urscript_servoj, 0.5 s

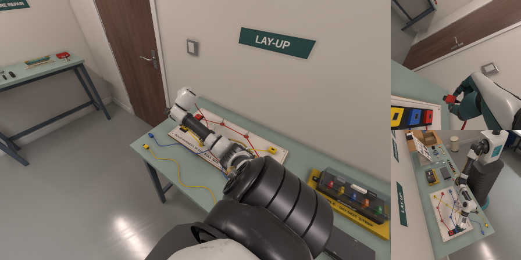R joints 16 39 85 -8 -60 22, 510 -603 168, 6 -53 -84, 88 -38 30, 6, tips 16 32 124, 15 62 126, 7 45 62, -10 43 56, -22 42 51. Torso joints 435. Base. Head -52 45. Camera 42 -70 680, 43 -55 -72, -79 -62 0
servoj([0.2841, 0.6733, 1.4764, -0.1365, -1.0502, 0.3899])
rq_move(239)
set_thumb([0.016, 0.032, 0.124])
set_index([0.015, 0.062, 0.126])
set_middle([0.007, 0.045, 0.062])
set_ring([-0.010, 0.043, 0.056])
set_little([-0.022, 0.042, 0.051])
set_torso([0.435])
set_base([0.000, 0.000, 0.0000])
set_head([-0.9079, 0.7933])

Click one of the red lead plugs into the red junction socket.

servoj([0.2616, 0.7589, 1.3500, -0.0423, -0.8693, -0.1082])
rq_move(255)
set_thumb([0.017, 0.046, 0.120])
set_index([0.018, 0.047, 0.121])
set_little([-0.021, 0.041, 0.051])
set_head([-0.9051, 0.7932])
